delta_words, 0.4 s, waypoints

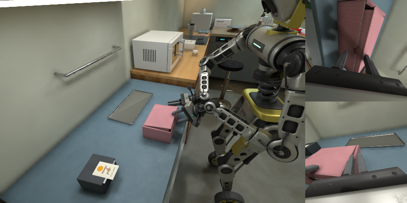R 99 551 745, -97 23 7, 7 0 100, 12. L 127 558 626, -70 62 36, -55 -79 27, 49. Base. Camera 651, -1 58 81, 100 2 0

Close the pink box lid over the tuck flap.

R down 8 tipright 2 open 1 L down 20 ccw 1 close 1 B500500500
